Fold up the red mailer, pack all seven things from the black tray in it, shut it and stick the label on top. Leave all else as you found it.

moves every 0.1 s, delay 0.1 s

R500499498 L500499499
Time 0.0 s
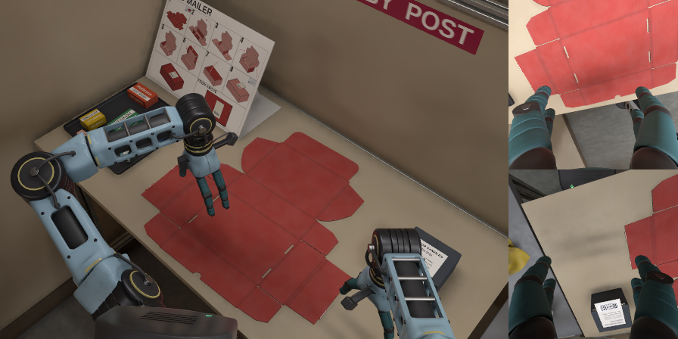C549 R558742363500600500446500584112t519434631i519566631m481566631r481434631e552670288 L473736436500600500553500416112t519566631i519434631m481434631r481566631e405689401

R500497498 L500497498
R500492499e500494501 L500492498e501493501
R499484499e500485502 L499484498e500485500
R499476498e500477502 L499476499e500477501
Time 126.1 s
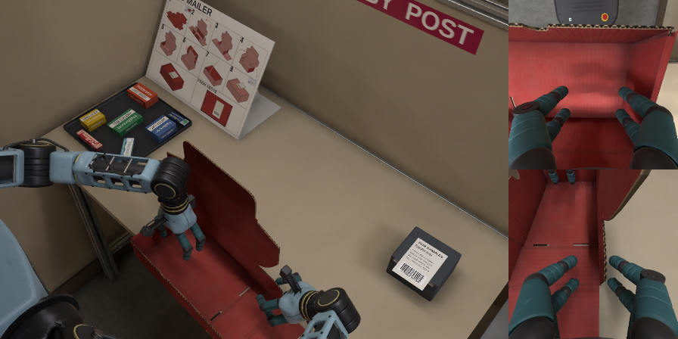C549 R512771386453574549572500569043t519471631i519529631m481529631r481470631e499707297 L458767420499600500431500572069t518543631i519458631m481457631r481542631e383714434

L498532500
L498521500
L498514499
L498510500m500499500
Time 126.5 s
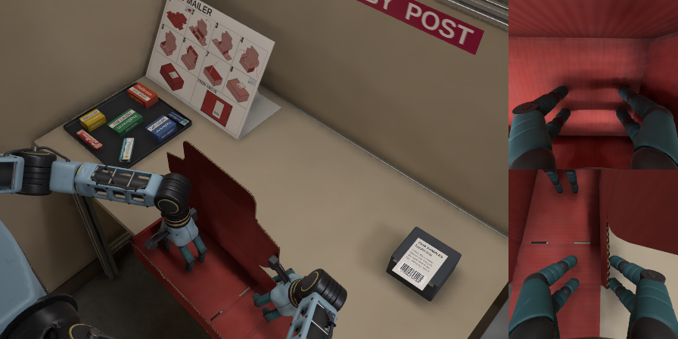C549 R510771387460582541572500569043t519471631i519530631m481529631r481470631e501705297 L458777420500600500431500572069t518543631i519458631m481458631r481543631e383717431

Li500499500
hold
Li500498500m500498500
Lr500499500
hold
Lm500498500
R500499502 Lt501500501r500499501
hold
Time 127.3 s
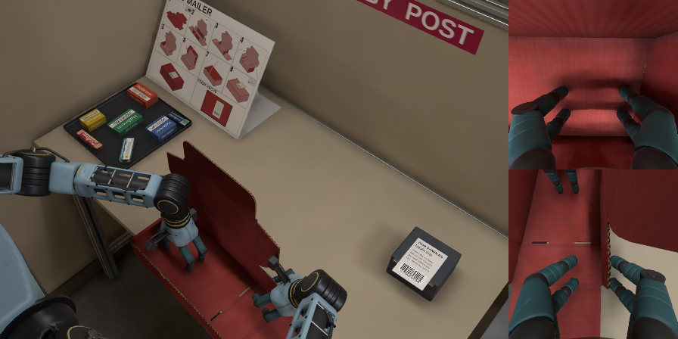C549 R510771387460582541572500569043t519471631i519530631m481529631r481470631e501705298 L458777420500600500431500572069t518543631i519458631m481458631r481544631e383717431

R499500502 Li500498501m500497501r500498501
R499500501 Li500497501
hold
hold
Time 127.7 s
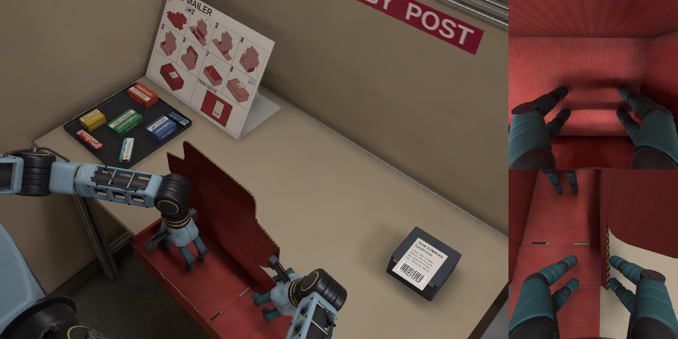C549 R510771387460582541572500569043t519471631i519530631m481529631r481470631e501705298 L458777420500600500431500572069t519543631i519458631m481458631r481544631e383717431

Li500497500
Re495509500
Re488519501 Lm500496500
R499500501e482527503
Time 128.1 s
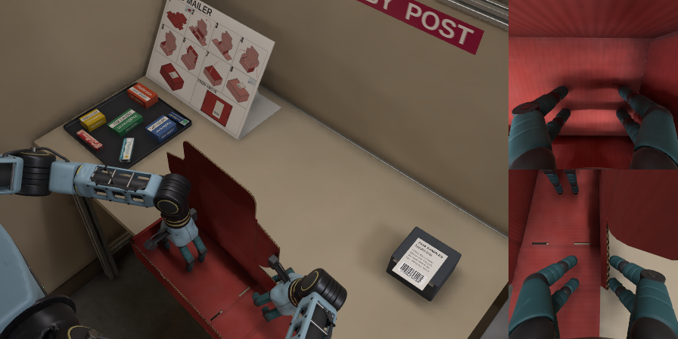C549 R510770387460582541572500569043t519471631i519530631m481530631r481470631e501705298 L458777420500600500431500573069t519543631i519457631m481458631r481543631e383717431

Re479530505
Re477530508 Li500497500
Re475530511
Re473529515 Lt501501500
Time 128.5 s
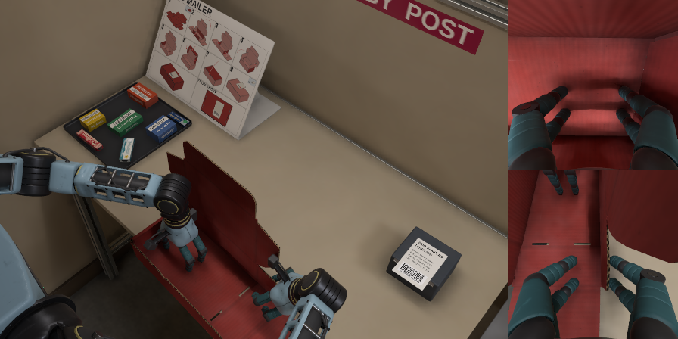C549 R510770388460582542572500570043t519471631i519530631m481530631r481470631e494715300 L458777420500600500431500573069t519543631i519457631m481457631r481543631e383717431

Re472527518 Lm500496500
R500501501e479519515 Lr500498500
Re489510509
Li500497500m500496500
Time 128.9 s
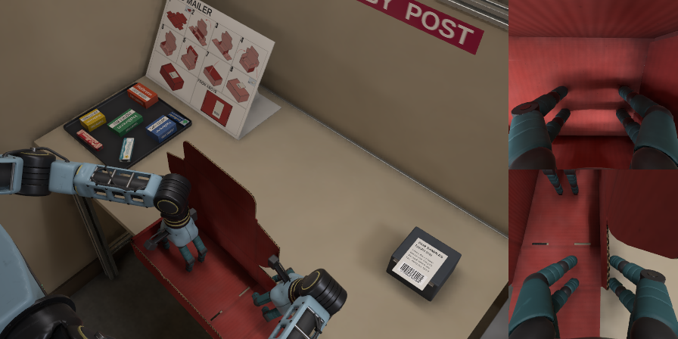C549 R510770387460582542572500569043t519471631i519530631m481530631r481470631e485725305 L458777420500600500431500573069t519543631i519457631m481457631r481543631e383717431

Lt500501500
hold
hold
R495499492t500497500i500503500m500503500r500498500
R490498484500501500500t500495500i500505500m500505500r500496500
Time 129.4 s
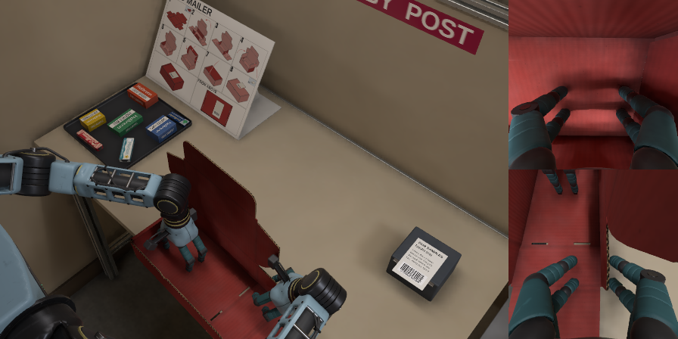C549 R510770387460582541572500569043t519471631i519530631m481530631r481470631e484726306 L458777420500600500431500572069t519543631i519457631m481457631r481543631e383717431

R479498479i500504500m500504500r500496500 Lt500502500
R470498482t500496500i500504500m500505500r500495500
R462499489i500502500 Lm500495501
R460499499t500496500i500502500m500504500r500495500
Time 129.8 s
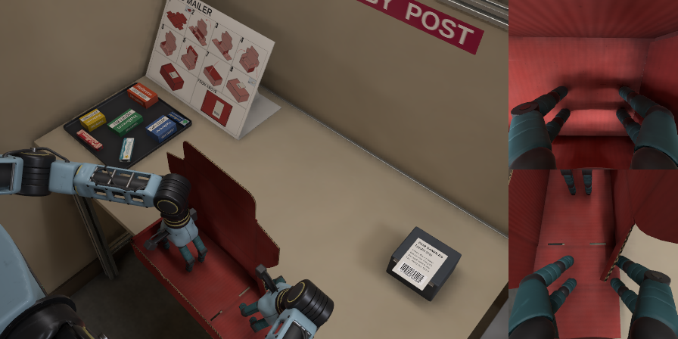C549 R502770381461582542573499568056t519465631i519538631m481534631r481466631e480727297 L458777420500600500431500572069t519543631i519457631m481457631r481543631e383717431

R462500509 Lt500502501
R468500516t500496500i500501500m500504500r500495500 Li500497501
R479500513r500497500 Lm500495500r500498501
R492500504t500496500i500503499m500505500r500496500 L498510500i500501500
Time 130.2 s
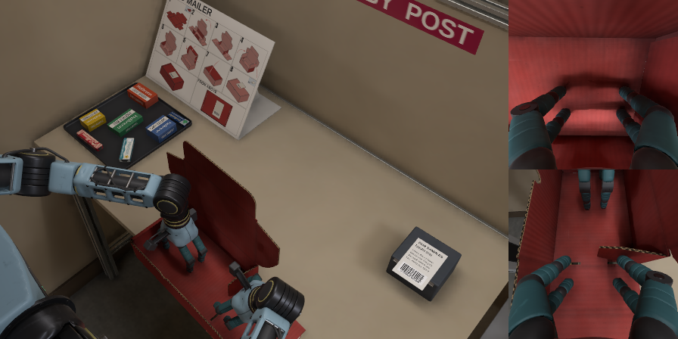C549 R490770384461582542573500568063t519461631i519540631m481538631r481461631e475730294 L458777420501600500431500572072t519543631i519455631m481458631r481543631e383717431

R511500487500500500500 Lm500494500
R527500472t500495500i500506499m500505500r500495500 Li500502499
R535501460500502500500m500504500 Li500503500
R534501454500504500500t500494500i500506500m500506500r500494500
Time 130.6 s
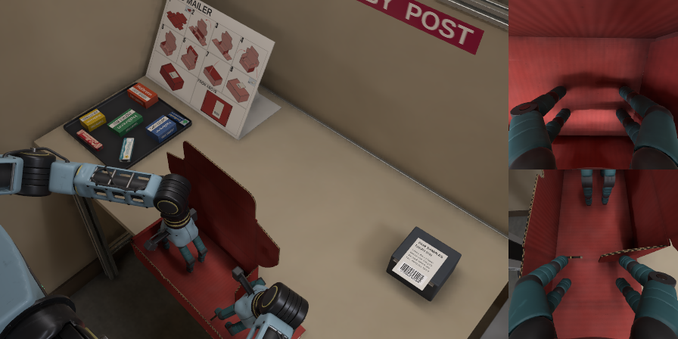C549 R494769378461582542573500568071t519457631i519544630m481543631r481458631e475729292 L458777420500600500431500572071t519543631i519456631m481458631r481543631e383717431

R529501450499507500500r500495500 Lt500501500i500501500
R522501449499509500500t499495500i500503501m500505500r500495500e488490464
R503502452499509500500e477492462 Li500501500m500493500
R485503459500507500500t500497500i500503501m500504500r500496500
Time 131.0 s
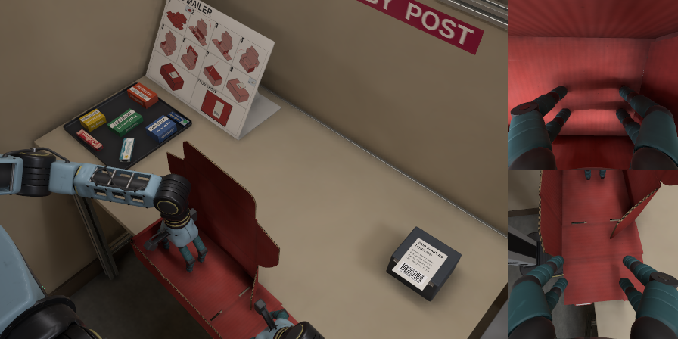C549 R504770360465582546579500561081t519451632i519549631m481548631r481452631e474725280 L458777420500600501431500572071t519543631i519456631m481458631r481543631e383717431

R477502477i500502500
R479501496i500502500 Lr500499500
R480501515
R481501527499500500500t500499500m500501500r500499500 Li500502500m500492500
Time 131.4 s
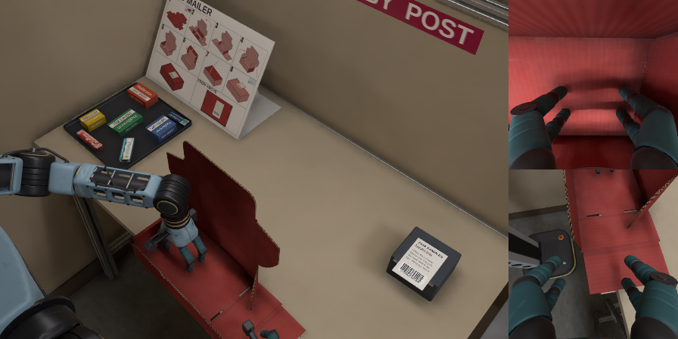C549 R497770353467582547582499558086t519449632i519551631m481551631r481449631e465723270 L458777420500600501431500572071t519543631i519456631m481458631r481543631e383717431

R491499536499502500500
R505498540t500498500i500502500m500502500r500498500 Li500502501
R511498543500500500500
R508498544501495500500t500497500i500503500m500503500r500497500
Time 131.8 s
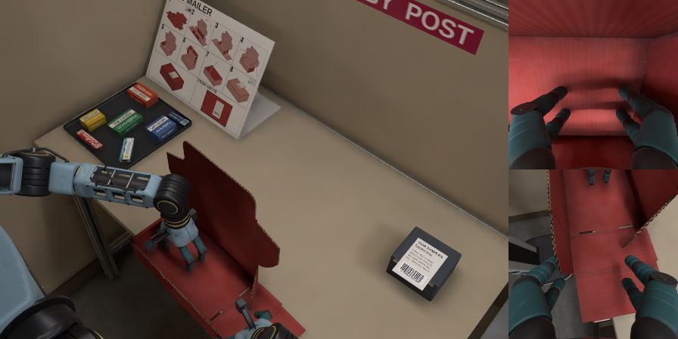C549 R495770365468582547583500556088t519448632i519552631m481552632r481448631e467726276 L458777420500600500431500572070t519543631i519457631m481457631r481543631e383717431

R496498543501489500500
R485499542500486500500t500498500i500503500m500503500r500497500
R475500539500489500500 Lt500499500i500502500r500497500
R470500537t500498500i500502500m500502500r500498500 Lt500495500i500507500m500507500r500492500
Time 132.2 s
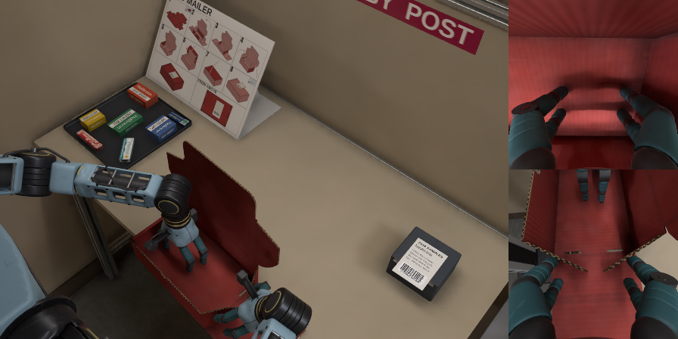C549 R494770378462582543576500565094t518444631i519554631m481554632r481446631e475729290 L459777420500600500431500572070t519544631i519458631m481451631r481544631e383717431

R466500535i500502500 Lt500491500i500512500m500514501r500486500
R467500533 Lt500489500i500515500m500517501r500484500
R477499523t500499499i500502499 Lt500490500i500513500m500514500r500486500
R491500509i500503499 Lt500495500i500506500m500511500r500492500
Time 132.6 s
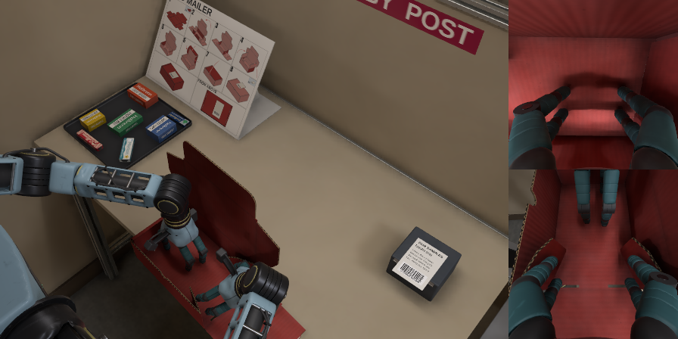C549 R483770392460582541572500569096t518443631i519556632m481556632r481444631e474731300 L459777420500600500431500572060t519539631i519463631m481455632r481539631e383717431

R510500490 Lt500499500i500501500r500497500
R525500474t501499500m500501500r500499500 Lt500501500i500499500m500504500r500499500
R533500465 Lt500502500i500497500m500503500r500501500
R533500465 Li500496501m500501500r500501501
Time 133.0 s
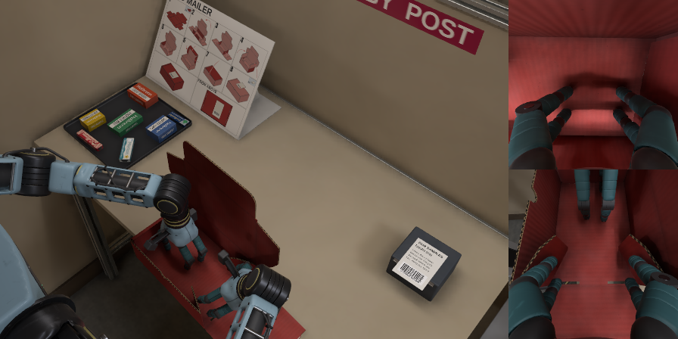C549 R486770388461582542573500569098t519443631i519557631m481556632r481444631e474731298 L459777420501600500431500572058t519539630i519465631m481459631r481538630e383717431

R523500476 Lt500502501i500495501r500502501
Ri500499500 Lt500502501i500494501
Rt499501500 Lm500499501
R500501500 Lt500503500m500499500r500502500
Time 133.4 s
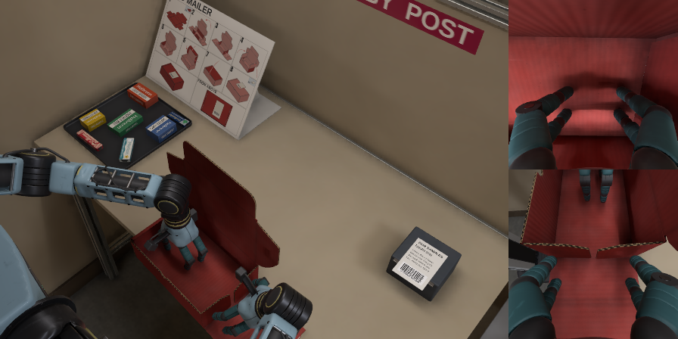C549 R494770380460582542573500569099t519442631i519558631m481557632r481443631e476728292 L459777420500600500431500572058t519539631i519465631m481460631r481539631e383717431

Lr500503500
Li500493500
hold
R501499498t500505500i500494500m500496499r500504499
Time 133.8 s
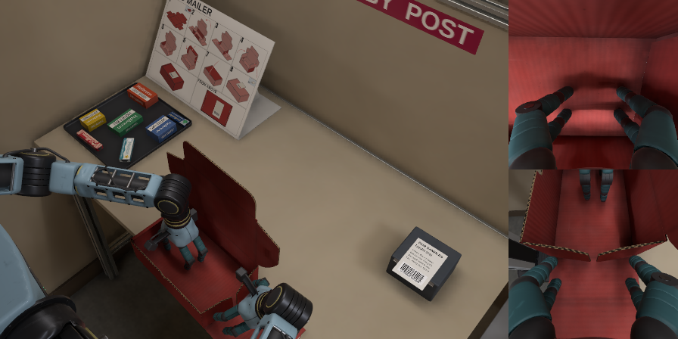C549 R494770380460582542573500569097t518443631i519557631m481557632r481443631e476728292 L459777420500600500431500572058t519539630i519465630m481460631r481539630e383717431

R509494481 Li500494501
R518488463501497497500t500505500i500494500r500504499e500491473 Lm500498501
R521485456506488489500t500505500i500495500m500495500r500505500
R520484461511477479500t500505501i500493501m500493501r500507501
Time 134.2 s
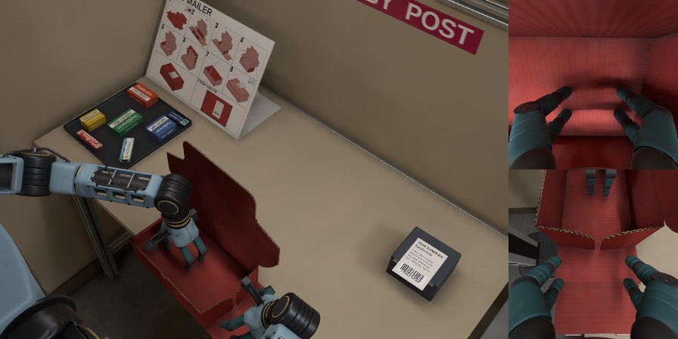C549 R498767372462582542571498570087t518449631i519551631m481553631r481447631e476727288 L459777420500600500431500572060t519540630i519463630m481460631r481539630e383717431

R518485467515470472500t500513501i500479501m500479501r500521501
R517486469516467470500t500503500i500495500m500496500r500505500
R514492467518467471500t500507500i500490500m500490500r500510500
R509499465521468473500t500496499i500507499m500506499r500494499
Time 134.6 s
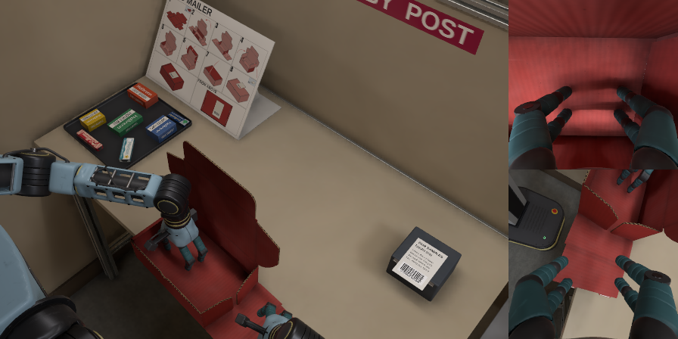C549 R504763361473585545543469585065t518458632i519539632m481540632r481460632e475720274 L459777420501600500431501572060t519540630i519463631m481460631r481539630e383717431

R503509462524468476500
R498518461527469479500e457501477
R497528463527471482500i500504500e461507489
R499538467526475484500
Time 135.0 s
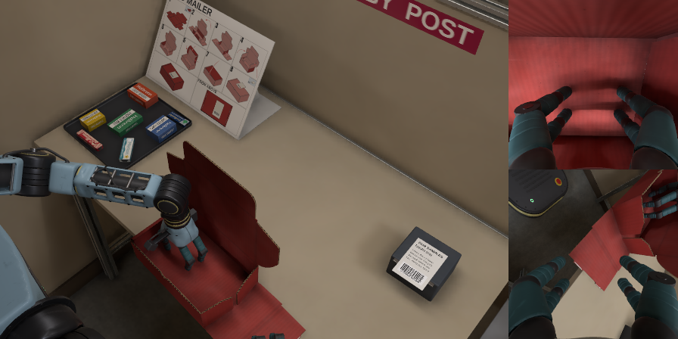C549 R506765346477575562490435575074t518454631i519545631m481545631r481455631e464717262 L459777420501600500431501572060t519540630i519463631m481460631r481539630e383717431

R502550474524480488500
R505559481521485491500
R506564491516490494500
R504562499510494496500
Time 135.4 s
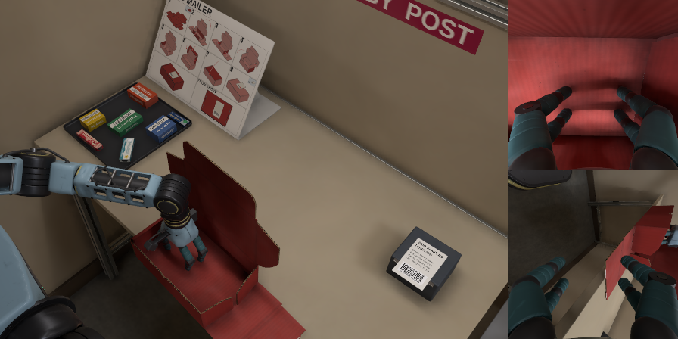C549 R507783337470558576464420548076t518454631i519546631m481546631r481454631e457723266 L459777420501600500431501572060t519540630i519463631m481460631r481539630e383717431

R498545507
R492525512
R487511514
R487503514
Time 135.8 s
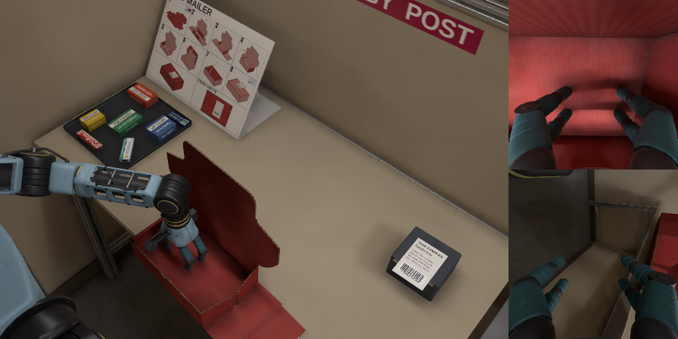C549 R507797338469553579461417540076t518454631i519546631m481546631r481454631e461729276 L459777420501600500431501572060t519540630i519463631m481460631r481539630e383717431

R491488509
R496471504
R499459502498500499500
R498455503497500497500
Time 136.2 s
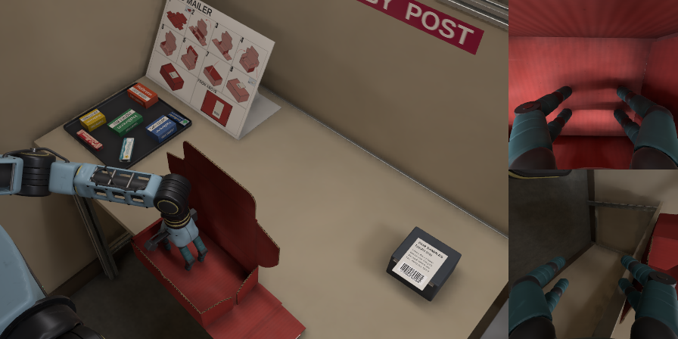C549 R503792342469555578460418542076t518454631i519546631m481546631r481454631e457728274 L459777420501600500431501572060t519540630i519463631m481460631r481539630e383717431

R495452506496500496500
R492450509495500495500
R488449515493499494500
R485450521491498493500
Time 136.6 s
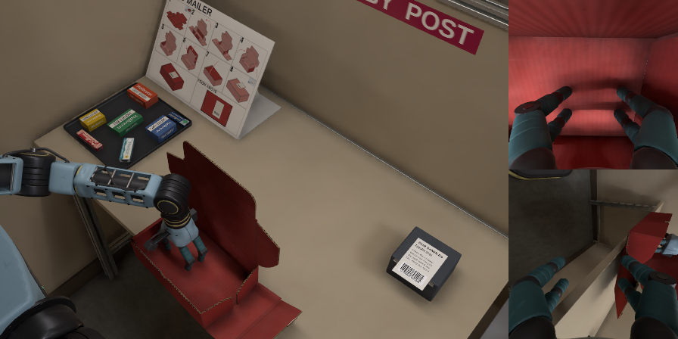C549 R502778343472560575457423546076t518454631i519546631m481545631r481454631e454723265 L459777420501600500431501572060t519540630i519463631m481460631r481539630e383717431

R484454528489497491500m500502500
R484458534487497490500m500502500
R485463542484497488500
R486466548483498486500t500501500i500499500m500499500r500502500
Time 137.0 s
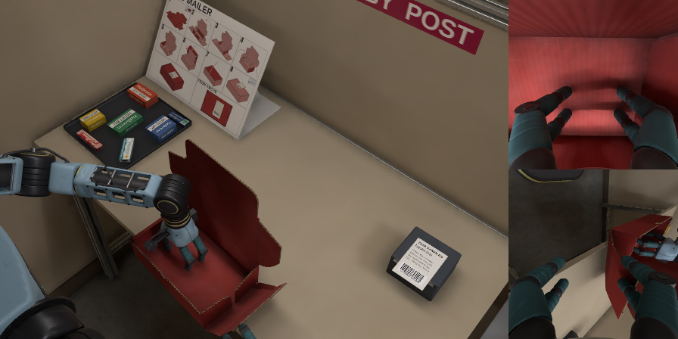C549 R496760353479575563447437557076t518454631i519546631m481545631r481454631e457718261 L459777420501600500431501572060t519540630i519463631m481460631r481539630e383717431

R486471554483499486500t500505500i500493500m500493500r500508500
R486477557484500487500t500509500i500488500m500487500r500513500e556507554
R486486556487500492500t500501500i500500501m500501500r500499500e542515565
R487494553490499496500t500496500i500506500m500506500r500494500
